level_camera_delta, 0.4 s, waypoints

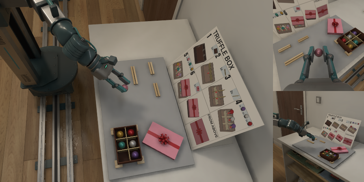R 17 707 403, 77 58 -29, -35 1 -93, 27. Camera 837, 8 88 47, 100 -9 0

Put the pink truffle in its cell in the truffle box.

R505500334499518500499
